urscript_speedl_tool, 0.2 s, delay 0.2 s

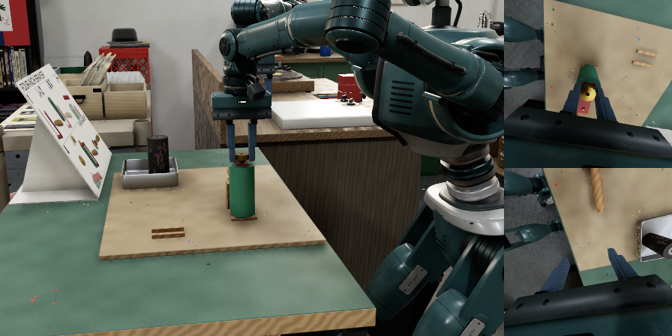R -8 234 1422, 0 100 0, -99 0 -15, 72. L -22 290 1175, 0 100 -1, -99 0 -12, 27. Base. Camera 427, 0 26 97, 100 1 0

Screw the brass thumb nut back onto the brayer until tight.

speedl(in_tool([0.000, 0.000, 0.000, 0.00, 0.00, 0.00]), a=5) # right
rq_move(89) # right
speedl(in_tool([0.000, 0.002, 0.000, -0.02, 0.01, 1.96]), a=5) # left
rq_move(226) # left
set_base([0.000, 0.000, 0.00])
